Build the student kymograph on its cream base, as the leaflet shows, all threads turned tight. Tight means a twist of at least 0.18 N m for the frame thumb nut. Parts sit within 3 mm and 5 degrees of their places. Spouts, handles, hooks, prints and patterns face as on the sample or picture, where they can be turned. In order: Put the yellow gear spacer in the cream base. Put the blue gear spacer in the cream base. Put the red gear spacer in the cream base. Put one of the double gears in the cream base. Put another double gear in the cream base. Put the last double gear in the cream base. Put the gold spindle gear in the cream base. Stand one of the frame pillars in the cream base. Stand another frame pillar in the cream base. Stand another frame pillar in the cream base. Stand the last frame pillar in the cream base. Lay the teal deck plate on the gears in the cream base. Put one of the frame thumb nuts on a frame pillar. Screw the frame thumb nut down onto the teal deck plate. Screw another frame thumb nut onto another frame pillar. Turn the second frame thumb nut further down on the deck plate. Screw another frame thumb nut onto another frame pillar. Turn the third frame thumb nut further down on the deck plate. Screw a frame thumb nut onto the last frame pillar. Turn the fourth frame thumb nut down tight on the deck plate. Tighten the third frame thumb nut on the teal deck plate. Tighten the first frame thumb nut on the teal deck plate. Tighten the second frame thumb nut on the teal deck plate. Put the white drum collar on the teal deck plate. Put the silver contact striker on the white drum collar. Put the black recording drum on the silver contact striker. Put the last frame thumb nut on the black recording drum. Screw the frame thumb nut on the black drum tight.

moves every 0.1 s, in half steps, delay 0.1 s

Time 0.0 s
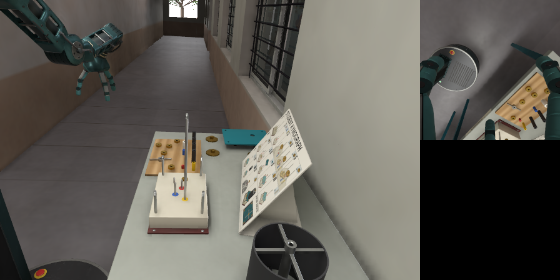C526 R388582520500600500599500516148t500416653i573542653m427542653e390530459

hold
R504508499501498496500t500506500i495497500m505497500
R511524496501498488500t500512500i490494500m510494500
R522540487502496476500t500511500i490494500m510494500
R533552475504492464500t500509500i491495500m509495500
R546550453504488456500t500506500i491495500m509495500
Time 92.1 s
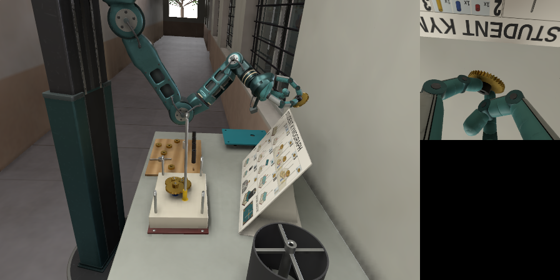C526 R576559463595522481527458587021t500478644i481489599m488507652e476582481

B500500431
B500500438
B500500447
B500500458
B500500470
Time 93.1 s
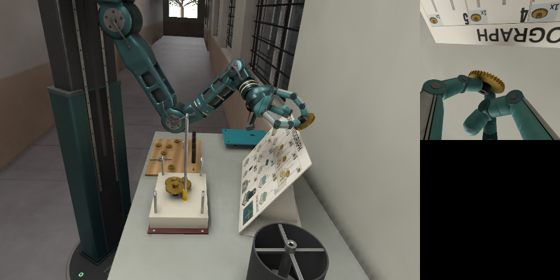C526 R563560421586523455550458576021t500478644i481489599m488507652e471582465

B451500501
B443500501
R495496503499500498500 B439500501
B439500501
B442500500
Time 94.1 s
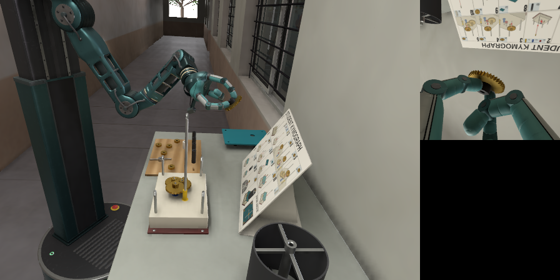C526 R518559447587522455550458576021t500478644i481489599m488507652e428582489

hold
hold
hold
hold
hold
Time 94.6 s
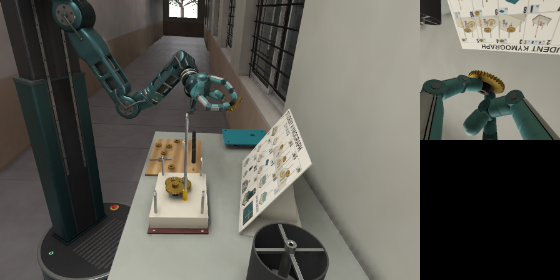C526 R519559447587522455550458576021t500478644i481489599m488507652e427582490

hold
hold
hold
hold
R492494497497494504500
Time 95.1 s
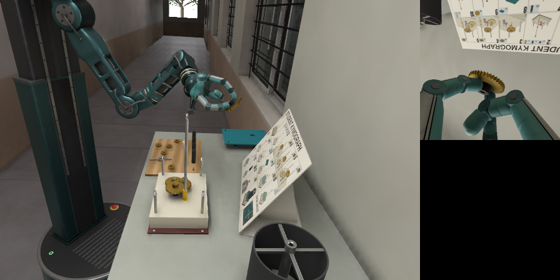C526 R518559447587522455550458576021t500478644i481489599m488507652e427582490

R488490493495488509500
R479482483490478516500
R469476477486468522500
R461470474485462525500
R457468469483458526500
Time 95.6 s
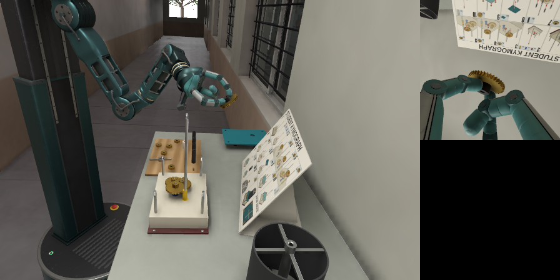C526 R512555443591533473536473589021t500478644i481489599m488507652e426583483

R454470464482456528500
R450474459481458529500
R448478451481458529500
R447482443481456529500
R449486438481456529500
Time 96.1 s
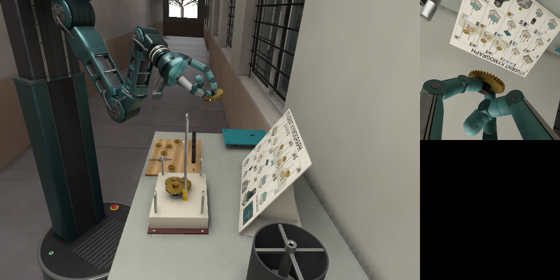C526 R500549433585552499506493600021t500478644i481489599m488507652e428578469

R450492437481456529500
R457498441482458528500
R462504447482458528500
R467512458483460526500
R473516466484464523500
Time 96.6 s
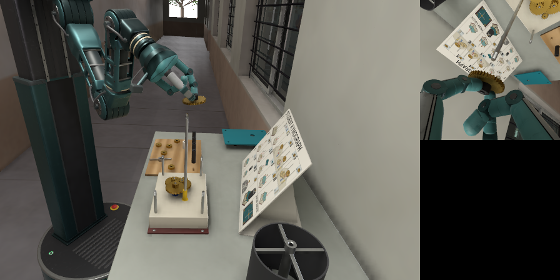C526 R487549418564574519466505594021t500478644i481489599m488507652e426568447

R482512475489474519500
R489508485493484512500
R495504494495492504500
hold
hold
